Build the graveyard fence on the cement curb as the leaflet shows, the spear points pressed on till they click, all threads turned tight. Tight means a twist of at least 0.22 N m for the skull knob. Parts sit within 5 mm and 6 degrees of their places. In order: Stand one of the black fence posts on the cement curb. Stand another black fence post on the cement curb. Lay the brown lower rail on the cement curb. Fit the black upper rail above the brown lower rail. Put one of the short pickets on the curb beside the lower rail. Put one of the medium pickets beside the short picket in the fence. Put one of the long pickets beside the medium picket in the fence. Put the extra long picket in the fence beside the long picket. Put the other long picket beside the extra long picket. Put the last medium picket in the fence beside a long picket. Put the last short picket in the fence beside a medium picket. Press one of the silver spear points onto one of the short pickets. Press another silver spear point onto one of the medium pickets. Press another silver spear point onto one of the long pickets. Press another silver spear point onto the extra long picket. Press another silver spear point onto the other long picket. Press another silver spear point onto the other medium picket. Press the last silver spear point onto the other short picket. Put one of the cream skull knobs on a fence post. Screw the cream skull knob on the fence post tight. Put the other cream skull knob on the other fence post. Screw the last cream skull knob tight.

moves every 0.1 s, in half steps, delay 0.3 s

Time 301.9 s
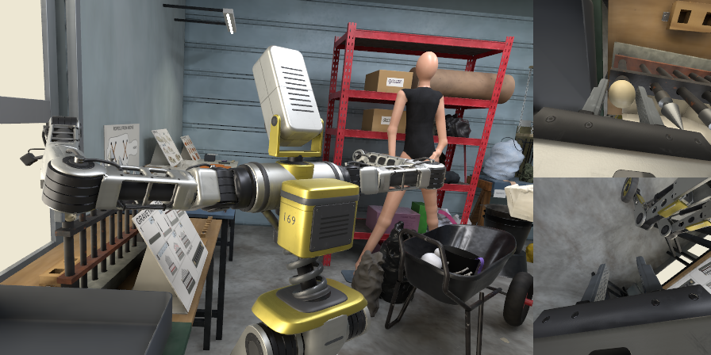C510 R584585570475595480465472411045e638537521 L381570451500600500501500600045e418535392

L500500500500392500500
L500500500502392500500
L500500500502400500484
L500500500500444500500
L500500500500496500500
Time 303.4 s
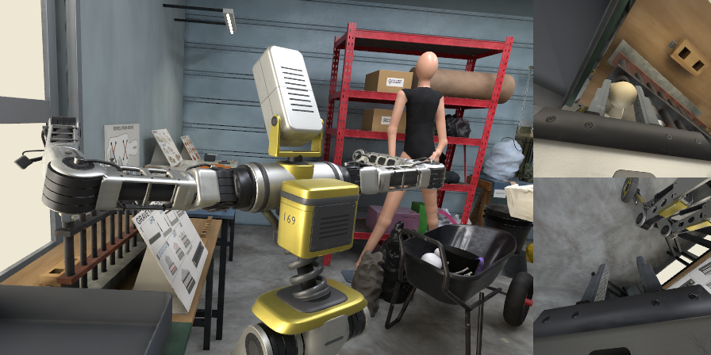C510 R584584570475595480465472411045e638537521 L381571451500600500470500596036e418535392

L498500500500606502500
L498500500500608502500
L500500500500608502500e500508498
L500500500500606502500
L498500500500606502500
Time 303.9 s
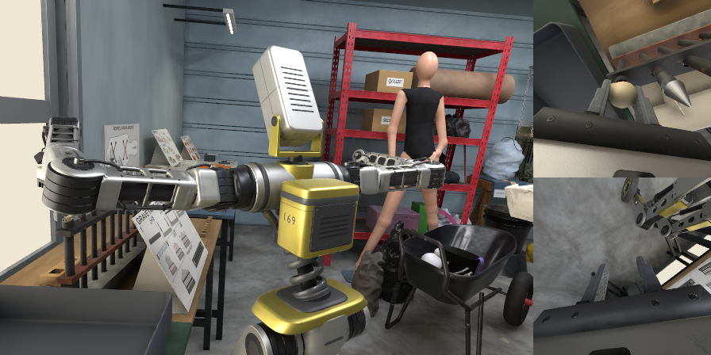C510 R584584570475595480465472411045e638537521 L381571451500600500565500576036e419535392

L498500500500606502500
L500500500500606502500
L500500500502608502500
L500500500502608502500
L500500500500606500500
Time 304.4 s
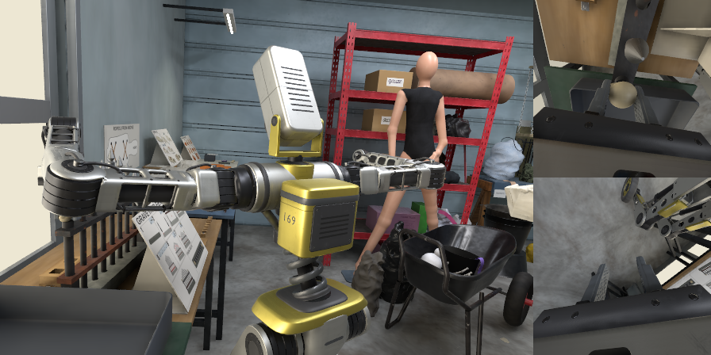C510 R584584570475595480465472411045e638537521 L381571451500600500599500485036e418536392

L500500500500606500500e498510500
L500500500502606500500
L500500500502606500500
L500500502502600500500
L500500502502568500500
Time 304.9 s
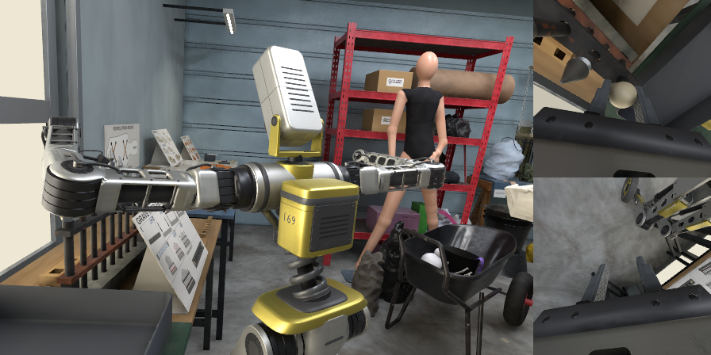C510 R584584570475595480465472411045e638537521 L381571451500600501539500408036e418537392

L500500500502532500500
L500500500502512500500
hold
hold
L500500502500454500510
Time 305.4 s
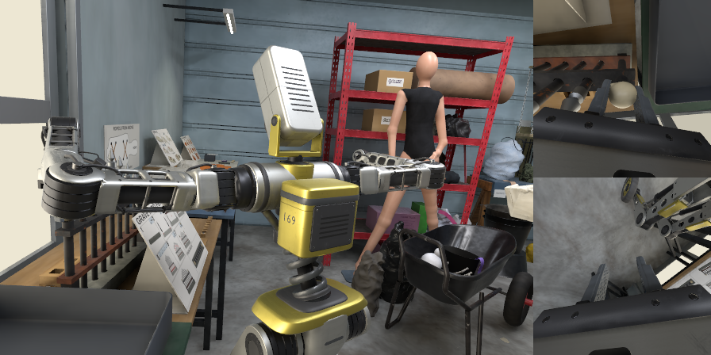C510 R584584570475595480465472411045e638537521 L381571450500600500469501405036e418537392

L500500502500408500509
L500500500500392500500
L500500498502390500500
L500500500502390500500e500502500
L500500500500392498500
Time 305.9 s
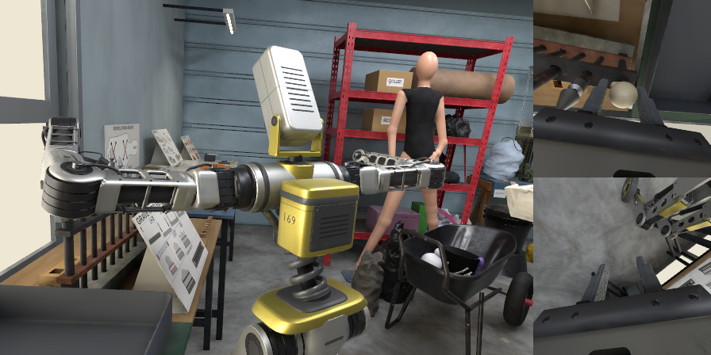C510 R584584570475595480465472411045e638537521 L381571451500600500501500400045e418537392

L500500500500392498500
L500500500498392500500
L500500500498392500500
L500502500500390500500
L500500498500390500500
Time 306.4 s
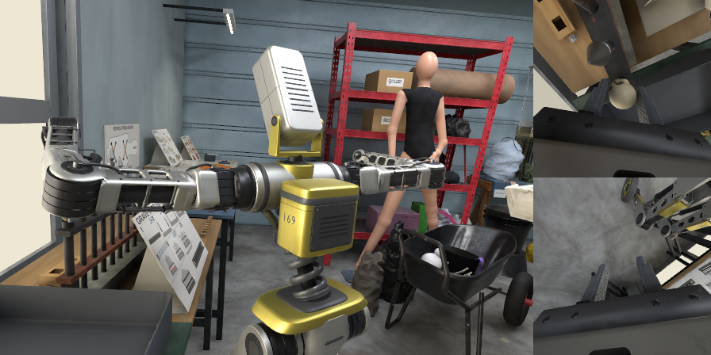C510 R584584570475595480465472411045e638537521 L381571451500600501586501450045e418537392

L500500500500392498500e498502502
L500500500500392498500
L500500500500392500500
L500500500500390500500
L500500500500390500500
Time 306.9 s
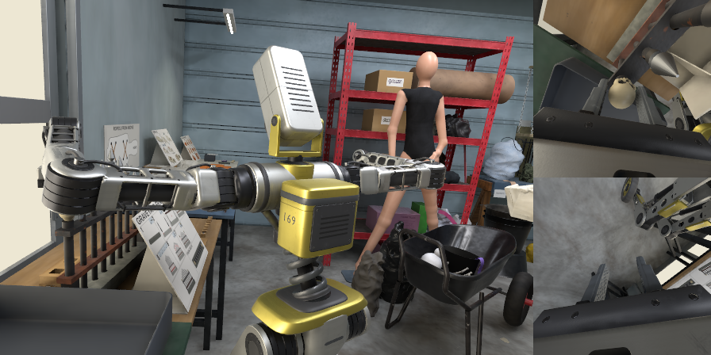C510 R584585570475595480465472411045e638537521 L381571450500600500587500549045e418536392

L500500500500392500500e498502502
L500500500500392500500
L500500502500392500500
L500500500500392498500
L500500500500390500500
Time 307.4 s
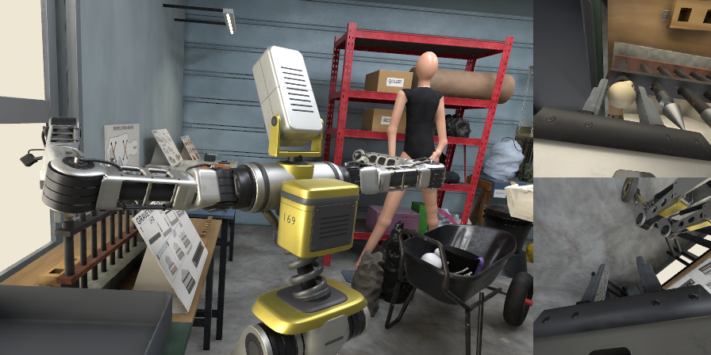C510 R584584570475595480465472411045e638537521 L381571450500600500502500600045e418535392

L500500500500390500500
L500500500500392500500
L500500500500400500484e500502500
L500500500500442500500
L500500500500496500500
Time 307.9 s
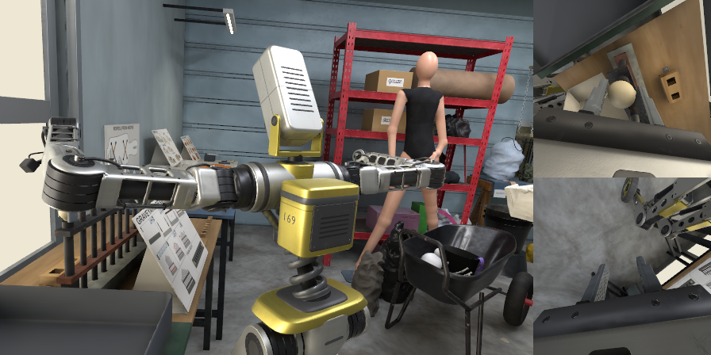C510 R584584570475595480465472411045e638537521 L381571451500600500415500553045e419534392

L500500500500550500500
L500500500500590500500
L500500500500606500492
L500500500500608500500
L500500500500608500500
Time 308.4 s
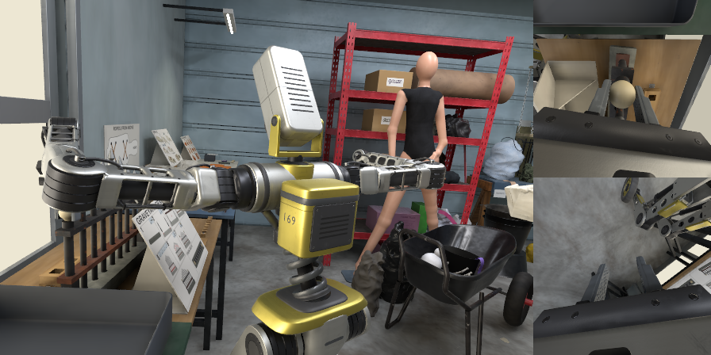C510 R584584570475595480465472411045e638537521 L381571451501600500403500526035e419534392

L500500500500608500500
L500500500500608500500e498508500
L500500500500608500500
L500500500500608500500
L500500500500608500500
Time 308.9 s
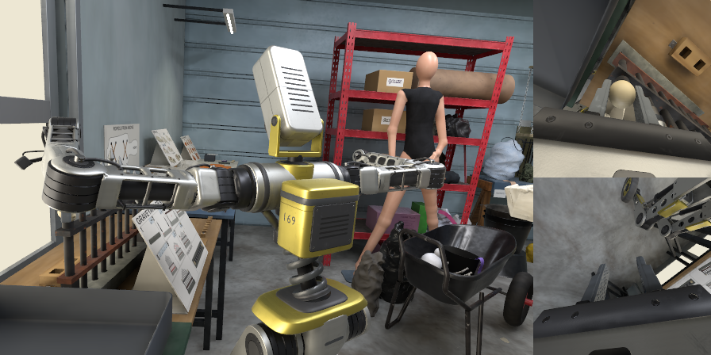C510 R584584570475595480465472411045e638537521 L381571451500600500472500596035e419534392

L500500500500608500500
L500500500500606500500
L500500500500606500500
L500500500500608500500e498506502
L500500500500608500500
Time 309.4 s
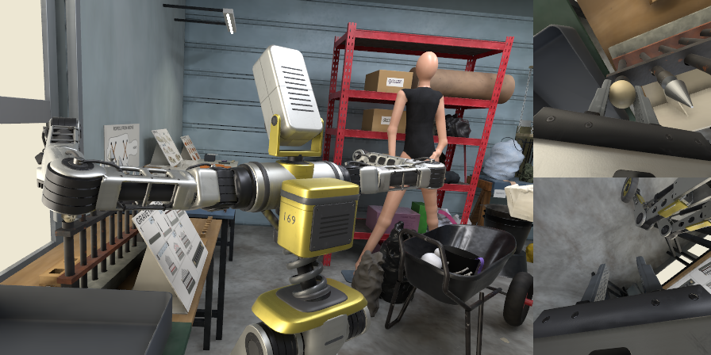C510 R584584570475595480465472411045e638537521 L381571451500600500567500574035e418535392

L500500500500608500500
L500500500500608500500
L500500500500608500500
L500500500500608500500
L500500500500608500500e498510500
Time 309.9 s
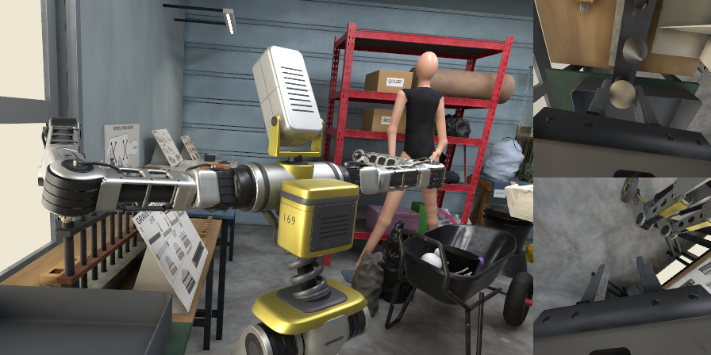C510 R584584570475595480465472411045e638537521 L381571451500600500598500481035e418536392

L500500500500608500500
L500500500500608500500
L500500500500608500500
L500500500502602500500
L500500500502568500500
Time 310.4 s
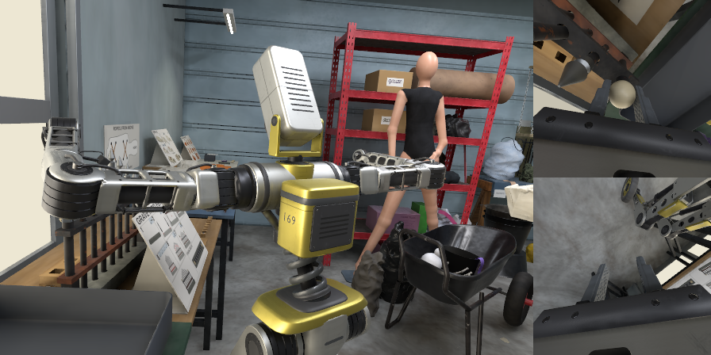C510 R584584570475595480465472411045e638537521 L381571451500600501535501406035e418537392

L502500500500532500500
hold
L500500500
hold
hold
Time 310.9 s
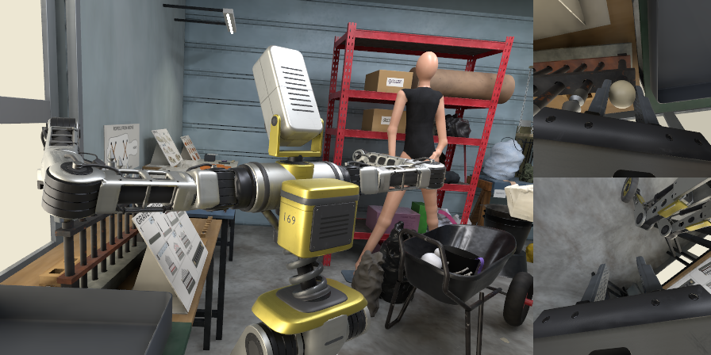C510 R584584570475595480465472411045e638537521 L381571451500600501463501407035e418537392

L500500500500454500510
L500500500500408500500
L500500500500392500500
L500500500500390500500e500500500
L500500498500390498500
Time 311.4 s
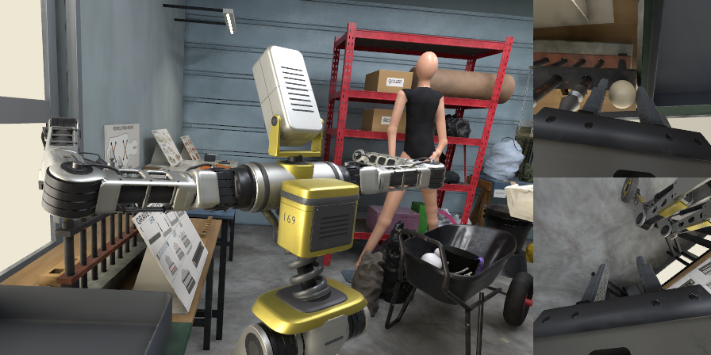C510 R584584570475595480465472411045e638537521 L381571451500600501486501401045e418537392

L500500500500390498500
L500500500498390500500
L500500500498390500500e498502502
L500500500500390500500
L500500500500390500500
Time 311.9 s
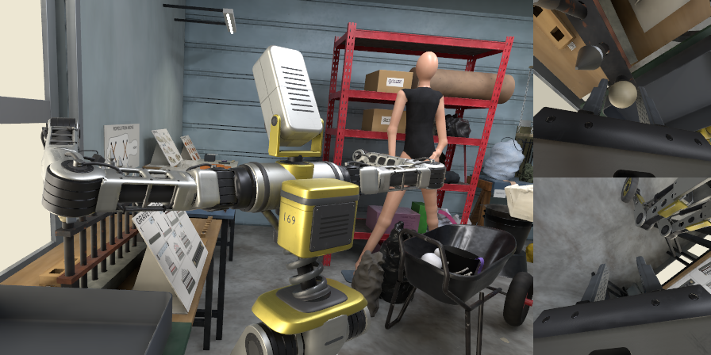C510 R584584570475595480465472411045e638537521 L381571451500600501578500438045e418536392

L500500500500390498500
L500500500500390498500
L500500500500390500500
L500500500500390500500e498504502
L500500500500390500500
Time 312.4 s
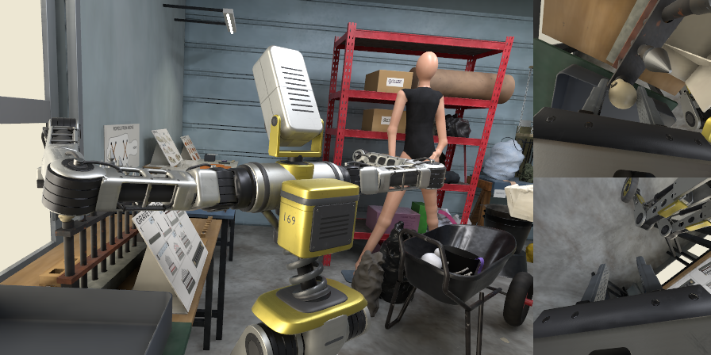C510 R584584570475595480465472411045e638537521 L381571451501600500593499537045e418536392

L500500500500390498500
L500500500500390498500
L500500500500390500500
L500500500498390500500
L500500500500390498500
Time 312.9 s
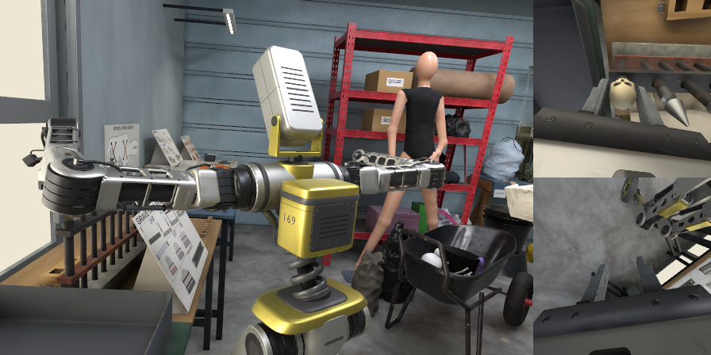C510 R584584570475595480465472411045e638537521 L381571451501600501514499599045e418536392

L500500500500390498500e498502502
L500500500500390500500
L500500500500390500500
L502500500498400500484
L500498500500442500500
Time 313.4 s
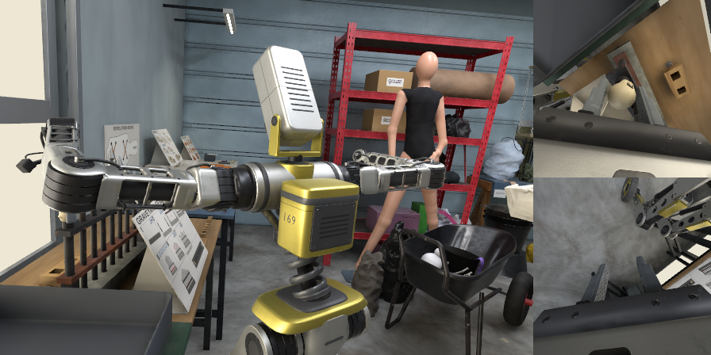C510 R584584570475595480465472411045e638537521 L381571451501600501421500562045e419535392

L500500500500496500500
L500500500500550500500
L500500500500590500500
L500500500500606500500
L500500500502608500490
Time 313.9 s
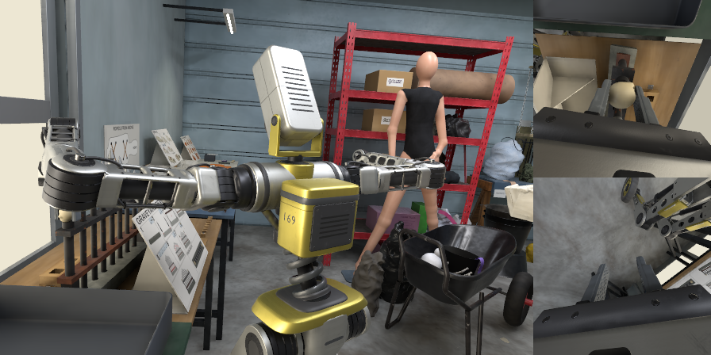C510 R584584570475595480465472411045e638537521 L381571451501600501402501519036e419534392

L500500500502610500500e500508498
L500500500502610500500
L500500500502608502500
L500500500502608502500
L500500500502610500500
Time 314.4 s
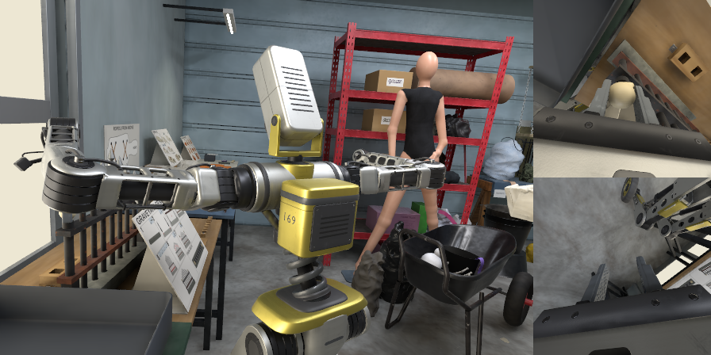C510 R584585570475595480465472411045e638537521 L381571451501600500463500593035e419535392

L500500502502610500500
L500500502502608500500
L500500500502608500500e498506502
L500500500502610500500
L500500500502610500500
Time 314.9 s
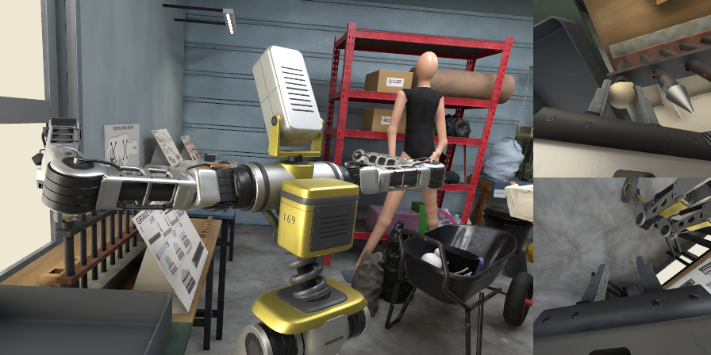C510 R584584570475595480465472411045e638537521 L381571450500600500561500579035e418535392

L500500500502608500500
L500500500502608498500
L500500500500610500500
L500500500500610500500
L500500500500608500500e498510500
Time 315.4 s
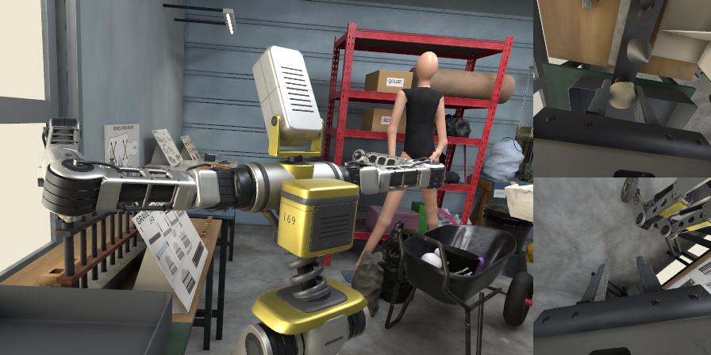C510 R584584570475595480465472411045e638537521 L381571451500600500599500488035e418536392

L500500500500608500500
L500500500500610500500
L500500500500610500500
L500500500500608500500
L500500500500602500500
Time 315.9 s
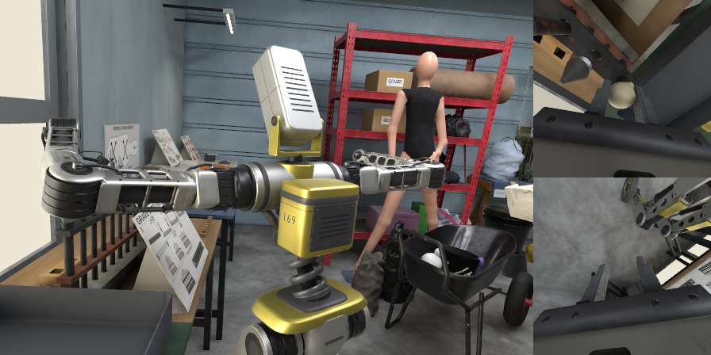C510 R584584570475595480465472411045e638537521 L381571451500600501540501409035e418537392

L500500500500570500500
L500500500500532500500
L500500500500510500500
hold
hold
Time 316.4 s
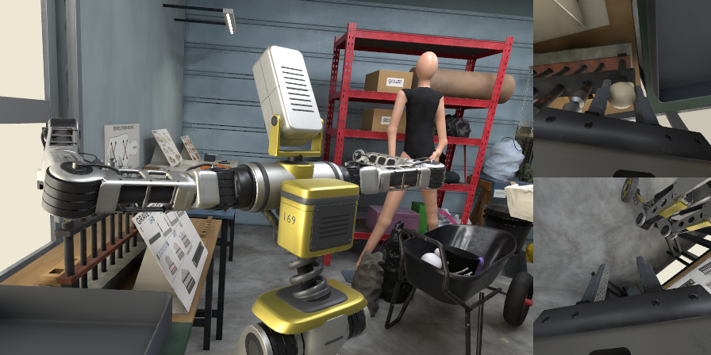C510 R584584570475595480465472411045e638537521 L381571451500600501460501408035e418537392

L500500500500456500510
L500500500500410500500
L500500500500392500500e498504502
L500500500500392500500
L500500500500392500500
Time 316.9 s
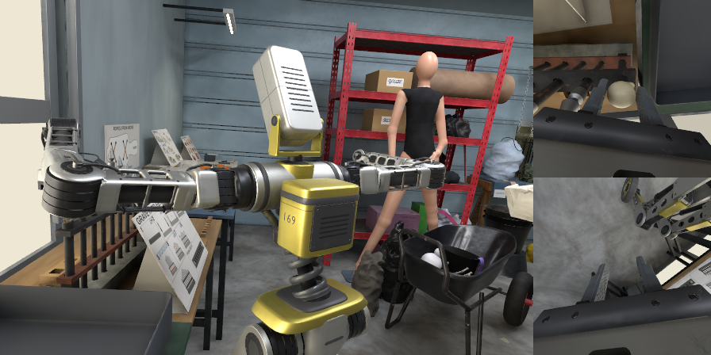C510 R584584570475595480465472411045e638537521 L381571451500600501480501402045e418537392

L500500498500392498500
L500500500500392498500
L500500500498392500500
L500500500498394500500
L500500500500394500500
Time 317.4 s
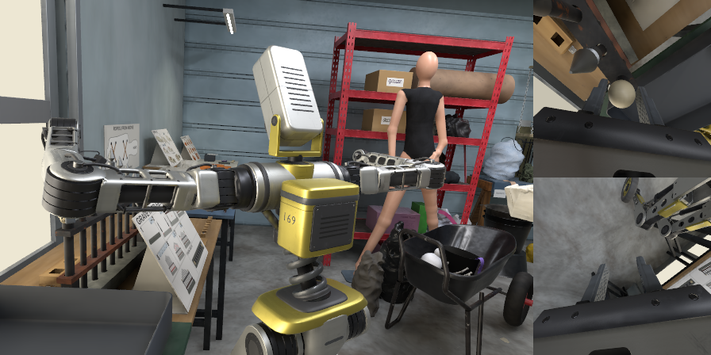C510 R584584570475595480465472411045e638537521 L381571451500600501573501432045e418537392

L500500500500392498500e500500500
L500500500500392498500
L500500500500392500500
L500500500500392500500
L500500500500392500500e498504502
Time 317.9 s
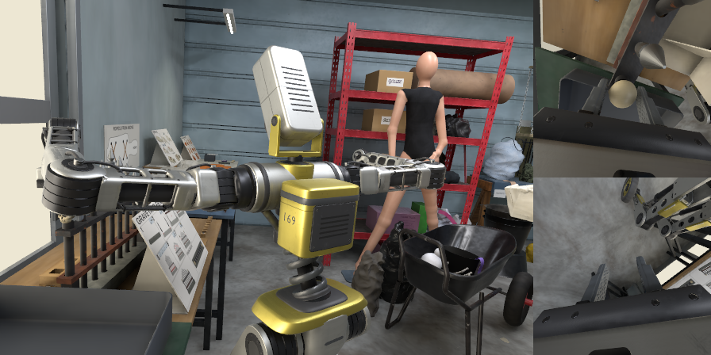C510 R584585570475595480465472411045e638537521 L381571451501600500596499527045e418536392

L500500500500392498500
L500500500500394498500
L500500500498392500500
L502500500498392500500
L502500500500400500500
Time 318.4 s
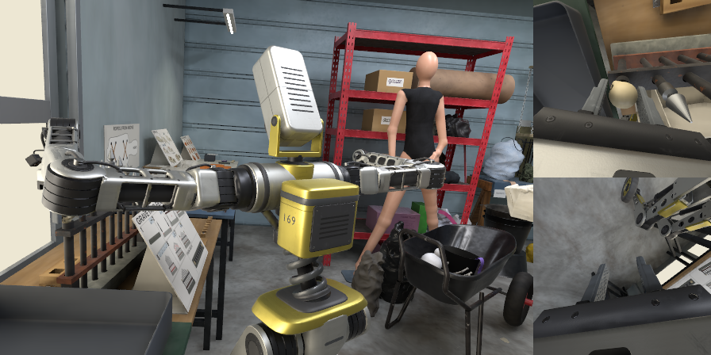C510 R584584570475595480465472411045e638537521 L381571450501600501526499596045e418536392

L500500500500438500500
hold
hold
L500500500500500500500
hold
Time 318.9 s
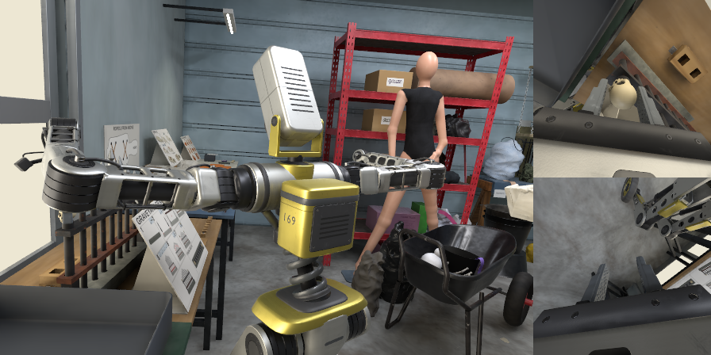C510 R584584570475595480465472411045e638537521 L381571451501600500450500587045e419534392

hold
L500500500500506500477
L500500500500518500500
L500500500502554500500
L500500500502590500500
L500500500500606500500e496512502
L500500500502610500500
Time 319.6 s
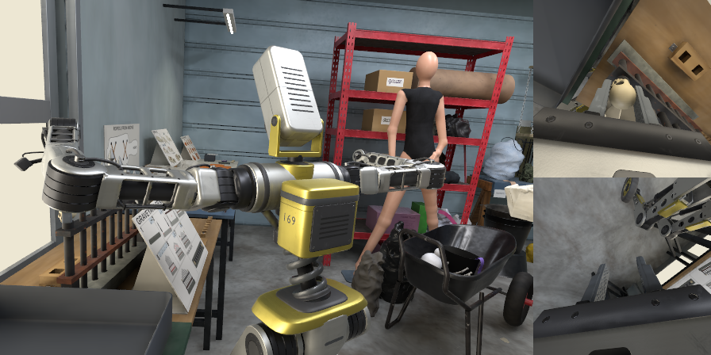C510 R584584570475595480465472411045e638537521 L381571451501600500460500592035e419534392

L500500500502610500500
L500500500502610500500
L500500500502610500500
L500500500502610500500
L500500500502608500500
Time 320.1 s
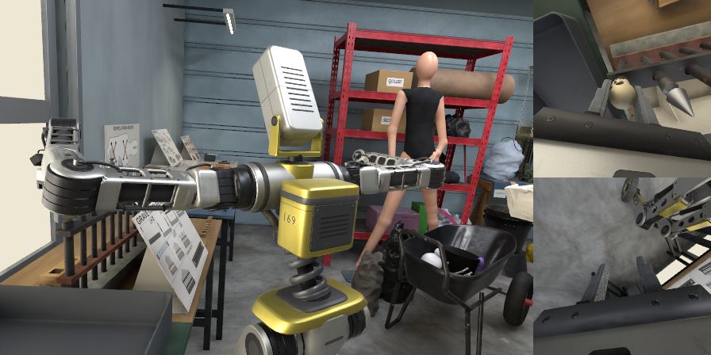C510 R584584570475595480465472411045e638537521 L381571450500600500557500582035e418536392

L500500500502608500500
L500500500500610500500
L500500500500610500500
L500500500500610500500e496508504
L500500500500604500500
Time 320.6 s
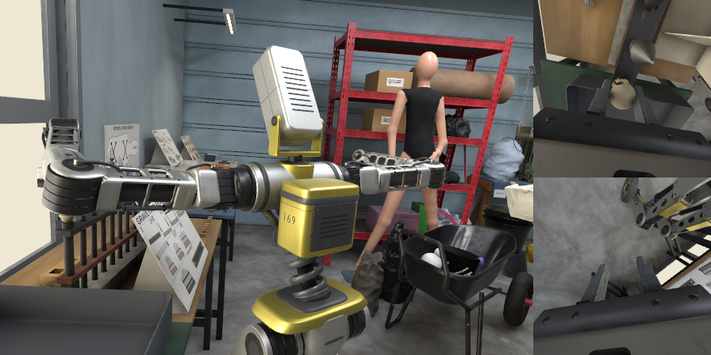C510 R584584570475595480465472411045e638537521 L381572451500600500600500493035e419536392

L500500500500576500500
L500500500500548500500
L500500500500536500500
L500500500500534500500
L500500500500534500500
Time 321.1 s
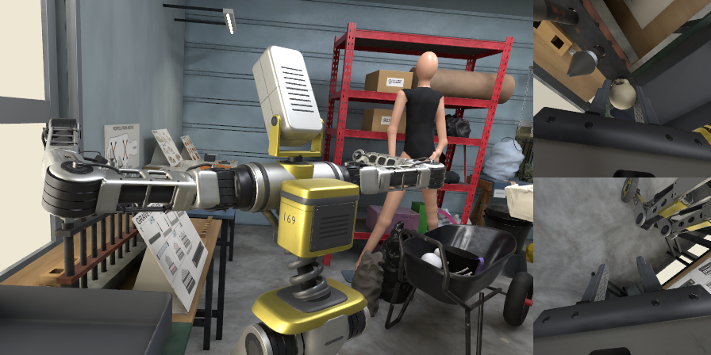C510 R584584570475595480465472411045e638537521 L381572451500600500559500420035e418537392

L500500500500532500500
L500500500500526500500
L500500500500518500500
L500500500500514500500
L500500500500514500500
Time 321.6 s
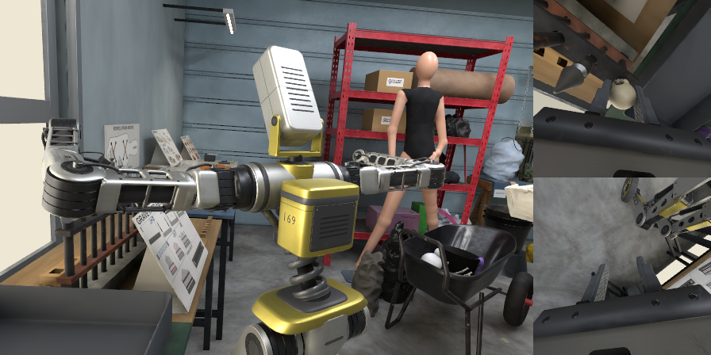C510 R584584570475595480465472411045e638537521 L381572451500600500534500406035e418537392

L500500500500514500500
L500500500500514500500
L500500500500516500500
L500500500500516500500
L502500500500516500500
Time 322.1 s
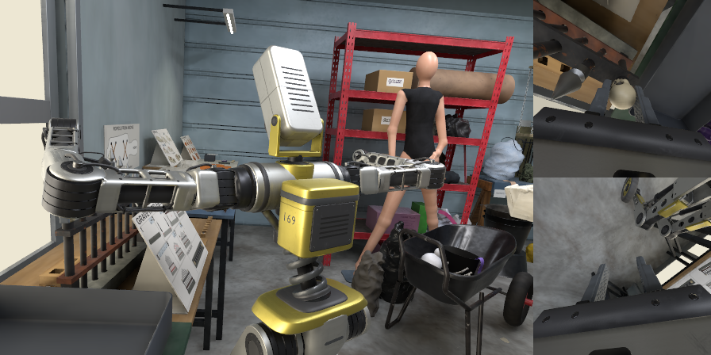C510 R584584570475595480465472411045e638537521 L380572451500600500524500403035e418537392

L502500500500516500500
L500500500502516500500
L500500500500498500500
hold
hold
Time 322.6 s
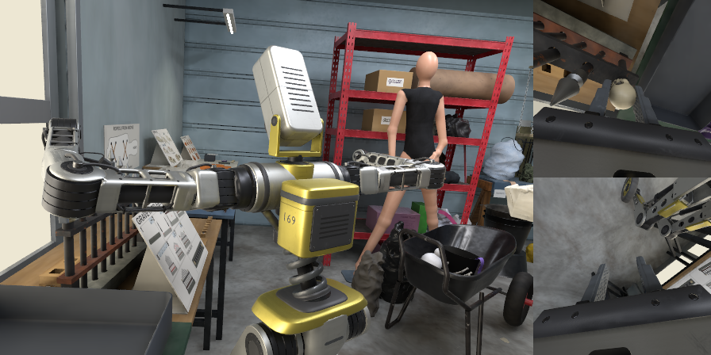C510 R584584570475595480465472411045e638537521 L381572451500600500514500401035e418537392

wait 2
L500500500500510500500
L500500500500522500500
L500500500500530500500
L500500500500532500500
L500500500500522500500
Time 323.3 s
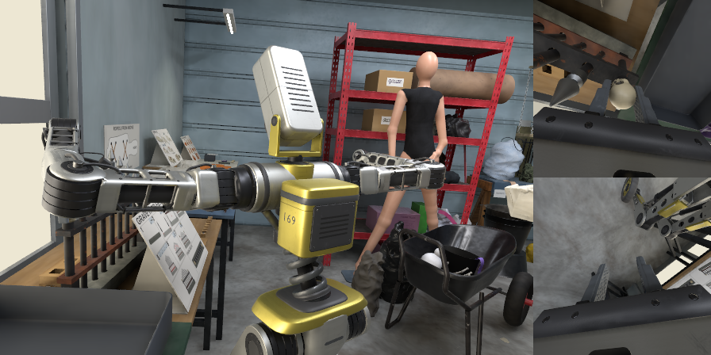C510 R584584570475595480465472411045e638537521 L381572451500600500512500401035e418537392

hold
hold
L502500500500504500510
L502500500500504500509
hold
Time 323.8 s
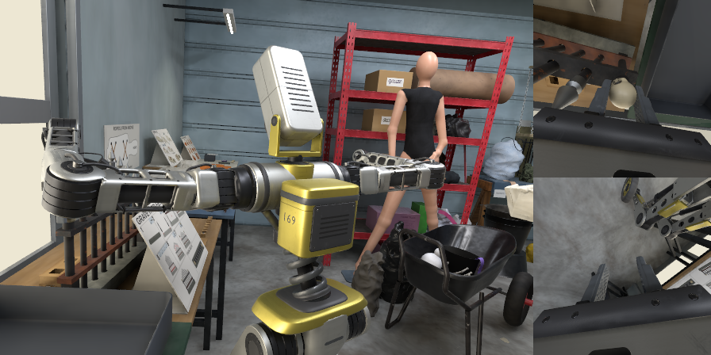C510 R584584570475595480465472411045e638537521 L380572451500600500497500400036e418537392

hold
hold
hold
R500496500 L498496500
R500486500e500486500 L498486500e500488500
R500470500e500470500 L500470500e500470500
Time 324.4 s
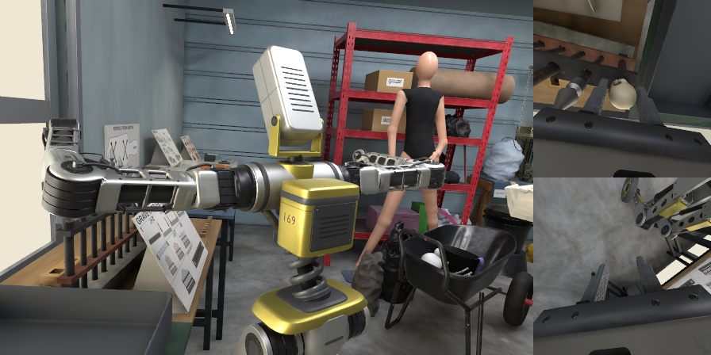C510 R584584570475595480465472411045e638537521 L381572451500600500495500400045e418537392

R500458500e500460500 L500458500e500460500
R500452500e500460500 L500452500e498460502
R500454500e500460502 L500452500e498462502
R500456500e500458500 L500454500e500458500
R500460500e500458500 L500460500e500458500
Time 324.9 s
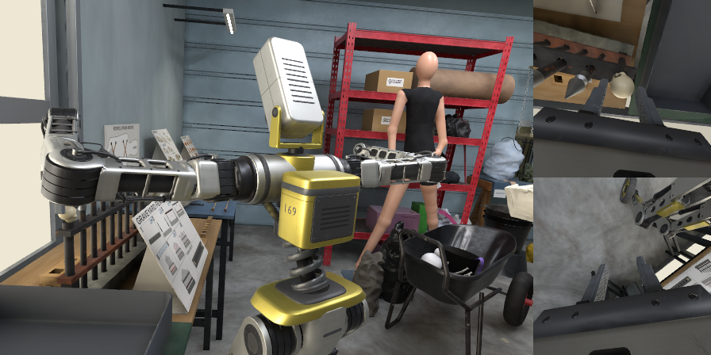C510 R584577570475595480465472411045e638532521 L381564451500600500495500400045e418531392

R500460500e500458500 L500462500e500460500
R500460500e500458500 L500460502e500460500
R500460500e500460500 L502460500e500460500
R500460500e500460500 L502460500e502460498
R500466500e500462500 L500466500e502460498
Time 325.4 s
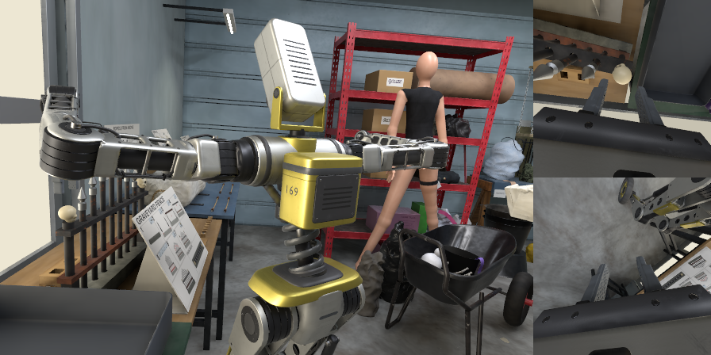C510 R584565570475595480465472411045e638520522 L381552451500600500495500400045e418520393

R500480500e500466500 L498480500e504464496
Le502480498
hold
L500500500
hold
